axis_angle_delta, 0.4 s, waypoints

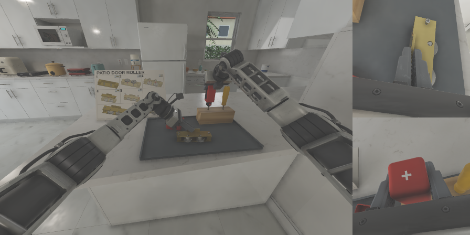R 707 -266 202, 80 -6 -60, -7 -100 0, 42. L 562 -138 55, -9 -77 -63, -99 12 0, 3. Base. Camera 130 -12 349, 87 -12 -47, -14 -99 0

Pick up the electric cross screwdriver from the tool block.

right position: -0.1 0.1 6.5; rotation: -0.78 0.62 -0.06 0.2; gripper: 3.2
left position: 0.0 0.0 0.0; gripper: 1.6
base: 0.0 0.0 0.0
